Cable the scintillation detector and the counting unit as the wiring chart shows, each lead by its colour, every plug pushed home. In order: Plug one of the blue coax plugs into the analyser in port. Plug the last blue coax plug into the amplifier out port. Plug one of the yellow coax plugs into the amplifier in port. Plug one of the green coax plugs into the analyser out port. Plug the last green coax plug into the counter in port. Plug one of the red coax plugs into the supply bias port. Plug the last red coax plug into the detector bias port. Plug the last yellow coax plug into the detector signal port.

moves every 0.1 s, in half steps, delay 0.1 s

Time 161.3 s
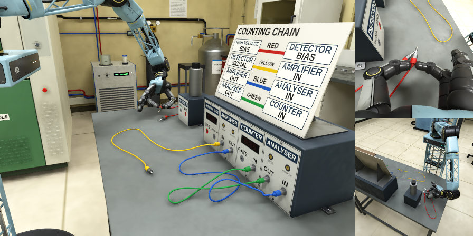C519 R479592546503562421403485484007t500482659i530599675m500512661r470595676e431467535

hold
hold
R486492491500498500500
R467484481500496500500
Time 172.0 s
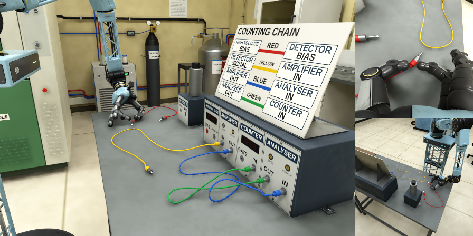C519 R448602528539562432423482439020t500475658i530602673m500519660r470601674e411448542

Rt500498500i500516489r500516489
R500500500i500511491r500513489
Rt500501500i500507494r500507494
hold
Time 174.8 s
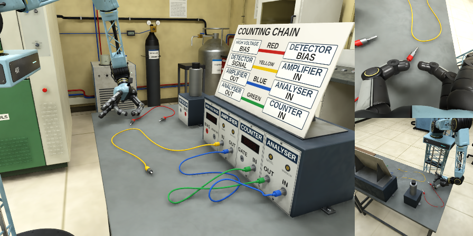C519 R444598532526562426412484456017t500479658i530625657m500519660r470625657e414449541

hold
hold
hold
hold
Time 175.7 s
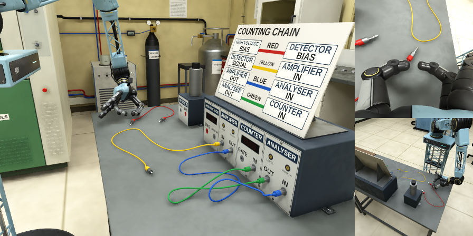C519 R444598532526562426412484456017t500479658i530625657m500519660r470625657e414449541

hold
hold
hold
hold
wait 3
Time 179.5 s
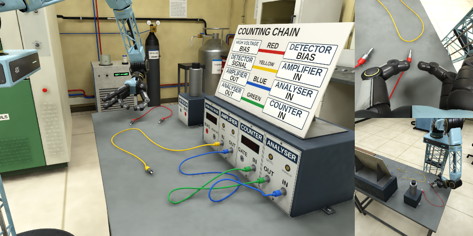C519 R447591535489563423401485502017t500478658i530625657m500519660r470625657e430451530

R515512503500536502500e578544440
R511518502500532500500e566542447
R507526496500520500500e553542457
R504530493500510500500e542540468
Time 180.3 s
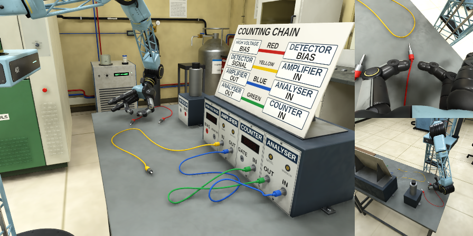C519 R450598534471563428404485525017t500478658i530625657m500519660r470625657e447464517

hold
hold
Rt500499500m500501500
R499502496t500497500m500503500
R500502492m500503500
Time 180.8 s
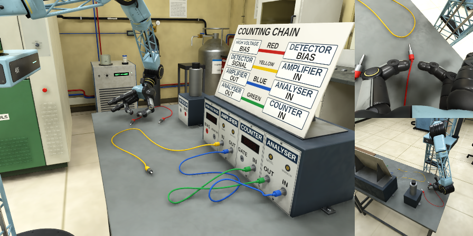C519 R450598534472563428404485524019t500478658i530625657m500520660r470625657e447464517

R502504489
R502504489
R500504490
R500504490500502500500
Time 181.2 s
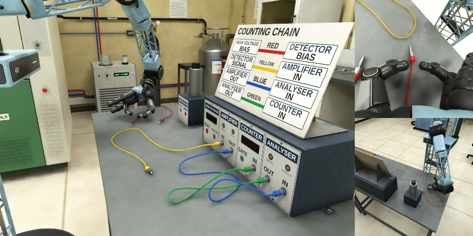C519 R450599532472563428404485524023t500476658i530625657m500522660r470625657e447464516

R500504492
R500506492
R500506492
R500508490
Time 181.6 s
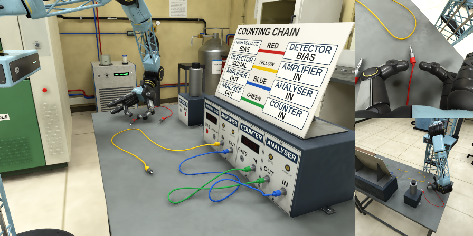C519 R450600530471563428404485525023t500476658i530625657m500522660r470625657e448464515

R500508492
R498508492
R497508495
R497508495
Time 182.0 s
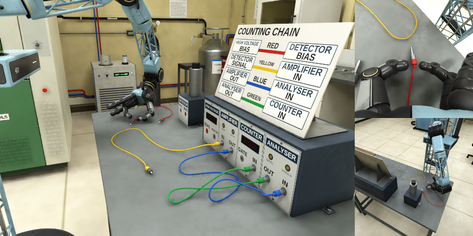C519 R449602529471563428404485525023t500476658i530625657m500522660r470625657e448465515

R499508496
R500506498
R500506498
R498506499
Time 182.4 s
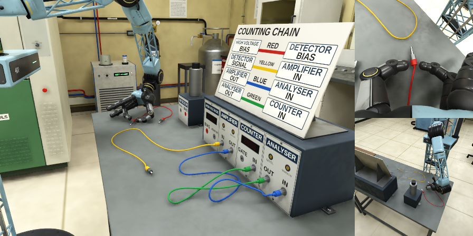C519 R449603528471563428404485525023t500476658i530625657m500522660r470625657e449466515

R500500500
Rt500499501
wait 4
Rt500502500m500498500
Rt500505500m500495500
Rm500495500
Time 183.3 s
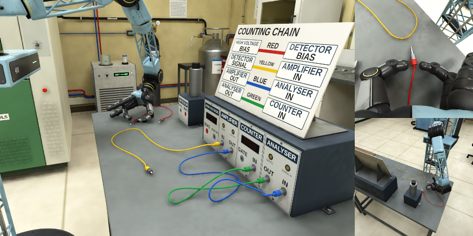C519 R449603528471563428404485525022t500476658i530625657m500521660r470625657e448466515

Rt500504500m500495500
Rt500503500m500495500
Rt500503500m500495500
Rt500504500m500495500
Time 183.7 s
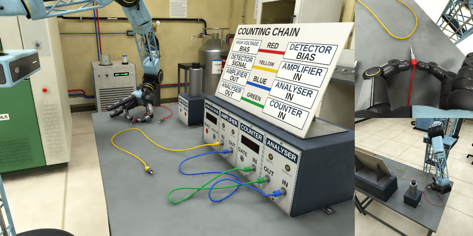C519 R449603528471563428404485525012t500480658i530625657m500516660r470625657e449466515

Rt500504500m500495500
Rt500501499m500497498r500499501
Rt500503497i500496503m500492495r500493506
Rt500506495i500492507m500488492
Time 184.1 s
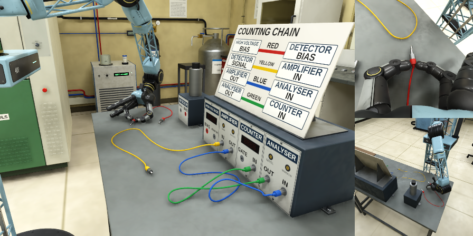C519 R449603528471563428404485525008t500482659i530625657m500513661r470625657e449466515

Rt500505497i500493506m500493496r500492506
R500498500t500503498i500492506m500496498r500492506
R500492500t500504497i500491506m500495497r500492506
R500486500i500493505m500494496r500492506
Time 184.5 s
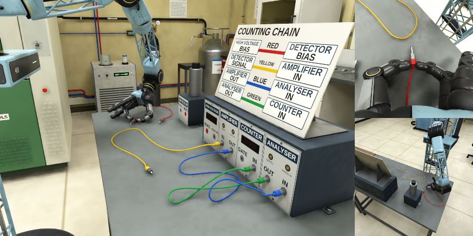C519 R449603528471563428404485525008t500481658i530616664m500513660r470617663e449466515

R500476498t500505497i500492505m500492496r500492505
R500466498500500500500i500492505r500492505
R500460500t500503498m500495498r500492505
R500462500i500495502m500496498r500492505
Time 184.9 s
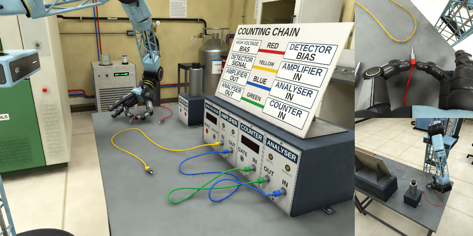C519 R449598528471563428404485525008t500481658i530604672m500513660r470606671e448460513

R500472500
R502484500i500497501r500498501
R500492500i500497501
R500498500
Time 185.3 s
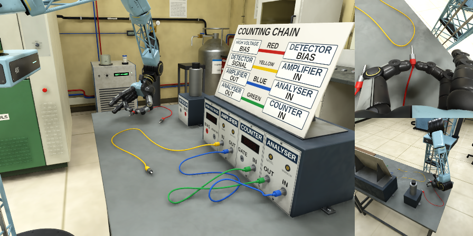C519 R449593528471563428404485525008t500481658i530600674m500513660r470600675e447457512

hold
hold
hold
hold
R490490484
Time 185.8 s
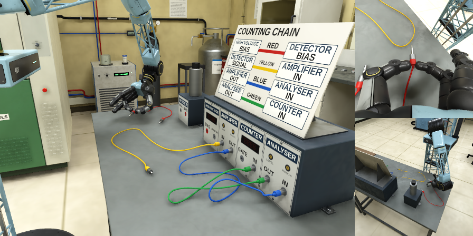C519 R449593528471563428404485525008t500481658i530597675m500513660r470600674e447457512

R482480465500498500500
R476472440500490500500
R476472424500480500500
R481478418500470500500r500499500
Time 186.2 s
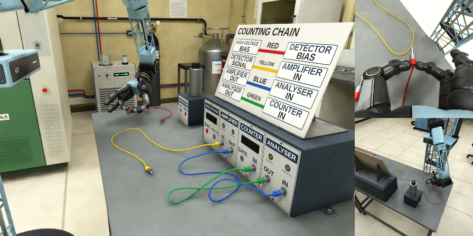C519 R446589520474563427403485521008t500481658i530597675m500513660r470600674e447451509

R488482425498464500500i500499501m500495497r500498501
R496488433498460500500t500504497i500498501m500493496r500497501
R504490439498458500500t500505497m500492496r500497501
R511492442498458500500t500506497i500498501m500491495r500497501
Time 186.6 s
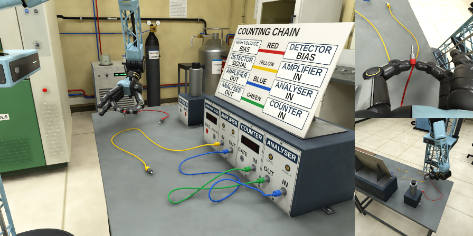C519 R444586505494563422401485496008t500481658i530596675m500513660r470597675e443441507

R515494443500460500500m500490495r500498501
R520498444500460500500t500507496m500490494
R524498445498460499500t500508496m500488494
R529498448498458499500
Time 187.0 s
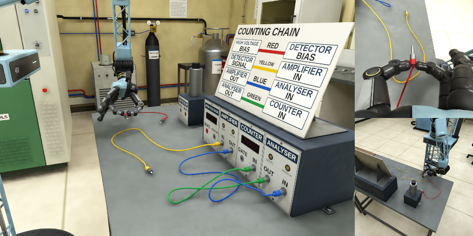C519 R449585491518562424408484465008t500481658i530595676m500513660r470595676e438433507

R532500453500458498500
R535502455500460500500
R539502456500460500500
R544502459500460498500
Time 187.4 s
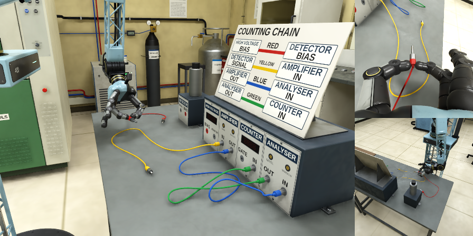C519 R455585483537561430419484443008t500481658i530595676m500512660r470595676e436431507

R546504460500458498500
R547506464500458498500
R547506466500458498500
R550506468500460498500
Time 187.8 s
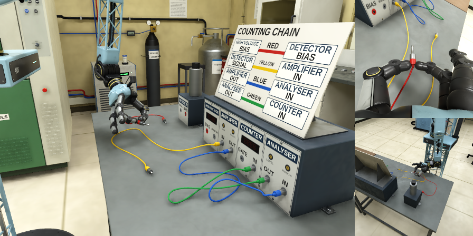C519 R465586475556561443438484423008t500481658i530595676m500512660r470595676e436430506

R552506469501460498500
R553508473501458498500
R554508477501458498500
R555508479500458498500
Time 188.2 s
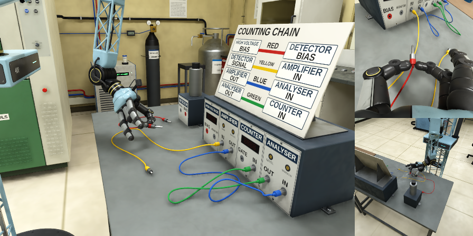C519 R477588469571560464466485407008t500481658i530595676m500512660r470595676e442432500

R557510482500458498500
R557510482502458500500
R560510484502458500500
R569510486501458498500
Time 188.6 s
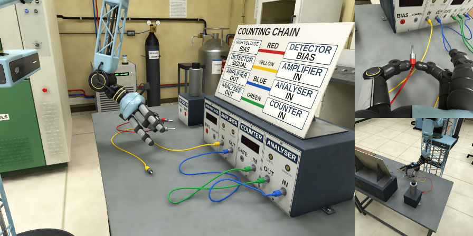C519 R487590467578560482490484402008t500481658i530595676m500512660r470595676e447434493

R575514488501460498500
R582514491501466498500
R583514495502476500500
R572508501502486500500
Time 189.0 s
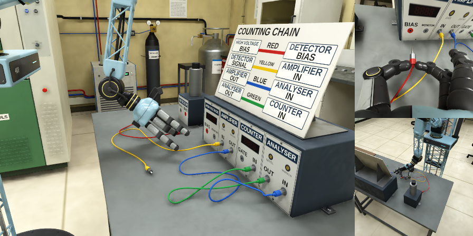C519 R504593465580559503516484402008t500481658i530595676m500512660r470595676e455438478

R552504504
R530502505
R515500505t500507496m500490495
R507500503500498500500t500505497i500499500m500494497r500499500
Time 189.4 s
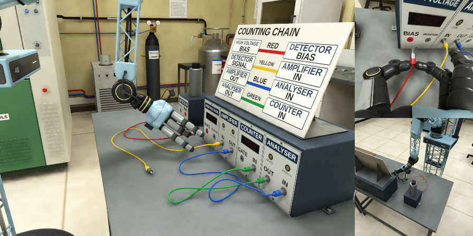C519 R512593466580559506518485403008t500481658i530595676m500512660r470595676e456438476

Rt500504498i500501500m500495498r500500499
Ri500502499r500502499
hold
Ri500502499r500502499
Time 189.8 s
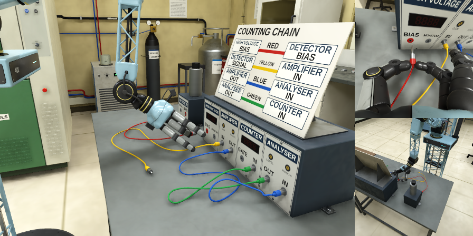C519 R512593466580559506519485403008t500481658i530596676m500513661r470596676e456438476

hold
hold
R503498503
R505498505
R508498506501500498500
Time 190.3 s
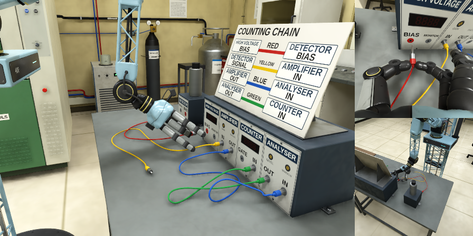C519 R512593466580559506519485403008t500481658i530597675m500513661r470597675e456438476

R508500506
R510500506500498498500e500504508
R509498504m500493497r500501500e498502509
R507498503
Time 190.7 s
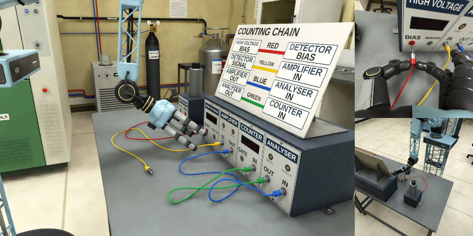C519 R514593467581558507520485403008t500481658i530597675m500513661r470597675e456438477

R507500503
R507500503
R505500503
R505500503
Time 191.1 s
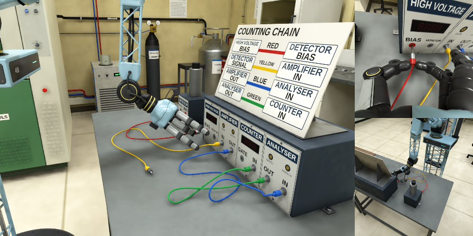C519 R515593468581558507520485403008t500481658i530597675m500512661r470598675e456438477

R504500501
R506500501
R507498503
R507498503
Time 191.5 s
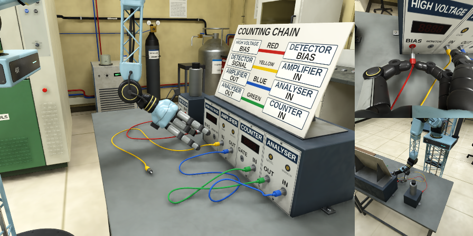C519 R517593468581558507520485403008t500481658i530597675m500512661r470598675e456438477

R505500503
R505500503
R504500501
Rt500505497m500493496
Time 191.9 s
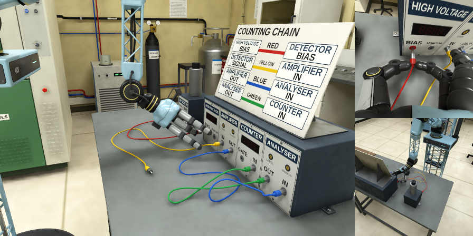C519 R517593469581558507520485403008t500481658i530597675m500512661r470598675e456438477

Rt500506497i500499500m500492495r500499501
Rt500505498m500493496r500498501
Rt500506497i500498501m500492495
Rm500491495r500498501
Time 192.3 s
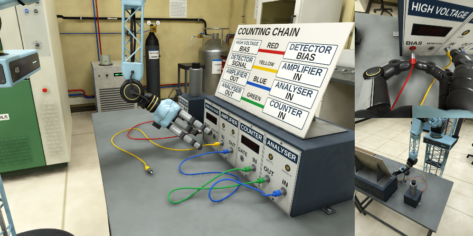C519 R518593469581558507520485403008t500482658i530596675m500512661r470597676e456438477

R502500500t500507497m500490495
R506502499m500489494
R510502498t500508496m500487493
R512502497t500510495m500485491
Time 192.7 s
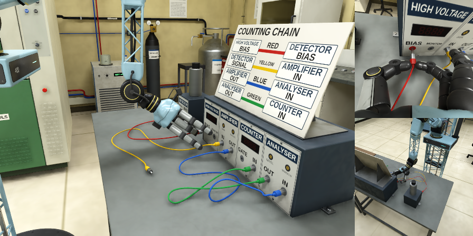C519 R518593469581558507520485403008t500482658i530595676m500513661r470595676e456438477

R515500501t500511494m500482489
R514500505t500512493m500480487
R516500507t500514492m500478486
R515502505t500515491m500476484
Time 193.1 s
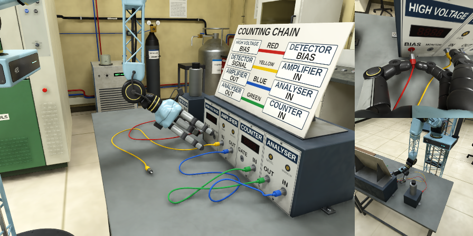C519 R519593468581558507520485403008t500482658i530595676m500513661r470595676e456438477

R516500507
R518500506
R520502506
R520502508
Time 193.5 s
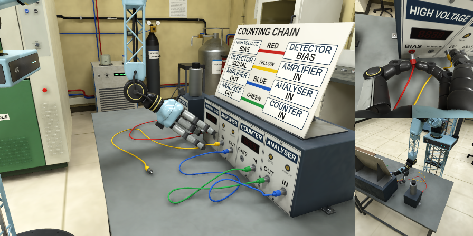C519 R521593469581558507520485403008t500482658i530595676m500513661r470595676e456438477

R520502508
R522502507
R522502507
hold
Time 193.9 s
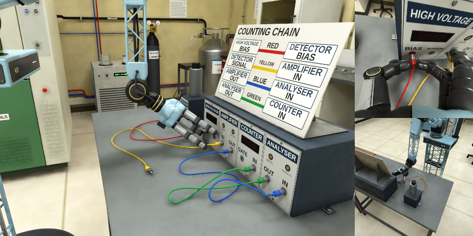C519 R522593470581558507520485403008t500482657i530595676m500513661r470595677e456438477

R518502506
hold
hold
hold
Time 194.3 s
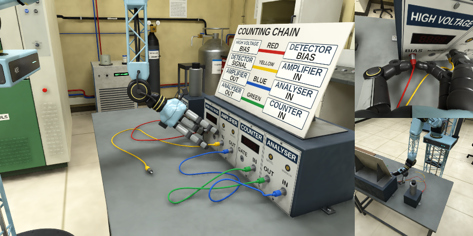C519 R523593470581558507520485403008t500483657i530595676m500514661r470595677e456438477

R506500501t500514493i500501500m500477486r500501499
R500500500t500508496i500511494m500486491r500511494
Rt500500499i500523486m500499497r500524486
R498500499t500496500i500522486m500505499r500522486
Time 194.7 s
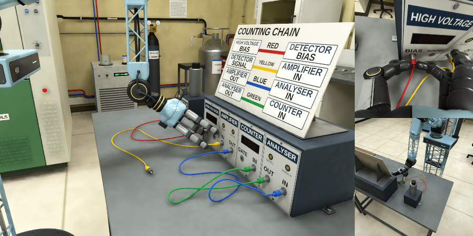C519 R523593470581558507520485403008t500482658i530606670m500514661r470605672e456438477

R495498497i500516489m500506499r500522484
R493492497i500510492m500506500r500515486
R484482504m500502500r500510491e488482509
R472470513r500505495e479470515
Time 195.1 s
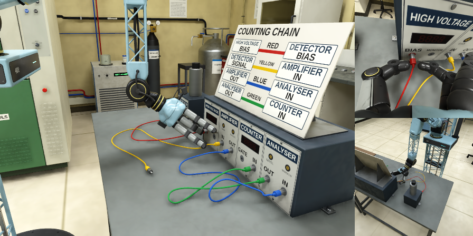C519 R522591470581558507520485403017t500479658i530624658m500520660r470623658e455437477

R454466533500504500500r500503497e469464532
R443468555500506502500r500502498e459464551
R436476577500510502500r500503497
R434484587499514502500
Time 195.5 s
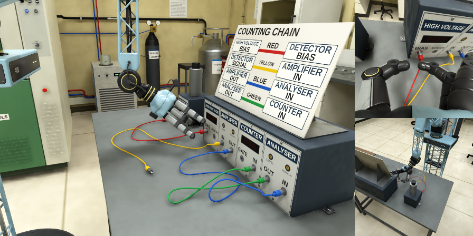C519 R511585480581559505516485402017t500478658i530623658m500519660r470623659e447430486

R434492594499518502500r500503497
R434496596499518502500
R434502596500518502500
R436506595499516502500e437504591
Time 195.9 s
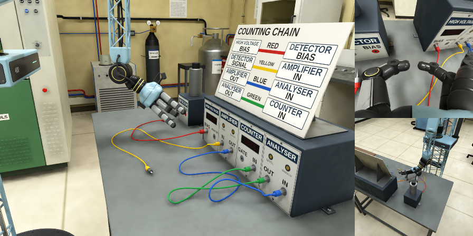C519 R498584499580560495505486401017t500478658i530623658m500519660r470623659e436427503

R439512597499516502500
R439516599499516502500
R441524596500518502500
R444530593500516502500
